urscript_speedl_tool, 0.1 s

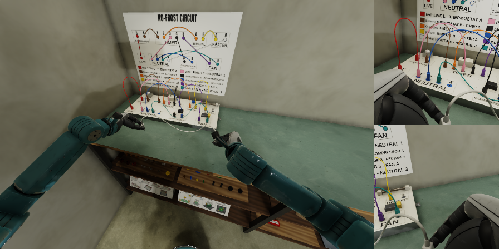R 124 392 339, -45 71 55, 77 0 64, 1, tips 15 36 125, 16 59 126, 7 45 64. L -213 391 431, 65 71 29, 41 0 -91, 1, tips 15 -36 124, 16 -59 126, 7 -45 64. Base. Camera 524, 0 66 75, 100 0 0

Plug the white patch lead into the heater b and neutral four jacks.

speedl(in_tool([0.000, 0.000, 0.000, 0.00, 0.00, 0.00]), a=5) # right
rq_move(254) # right
set_thumb([0.000, 0.000, 0.000]) # right
set_index([0.000, 0.000, 0.000]) # right
set_middle([0.000, 0.000, 0.000]) # right
speedl(in_tool([0.000, 0.000, 0.000, 0.00, 0.00, 0.00]), a=5) # left
rq_move(254) # left
set_thumb([0.000, 0.000, 0.000]) # left
set_index([0.000, 0.000, 0.000]) # left
set_middle([0.000, 0.000, 0.000]) # left
set_base([0.047, 0.005, 0.00])
